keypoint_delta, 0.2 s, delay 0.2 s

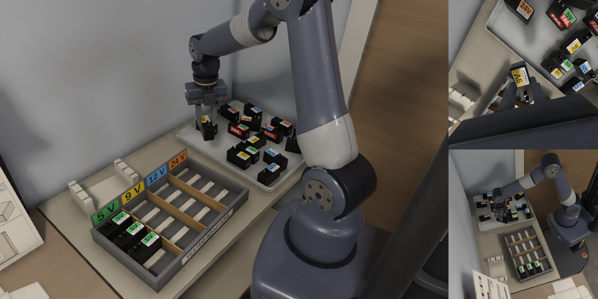R -36 544 833, 1 100 0, 96 -1 28, 31. Base. Camera 705, 2 62 79, 100 -3 0

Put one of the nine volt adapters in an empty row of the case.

R434501405507499518493500482 B500500500
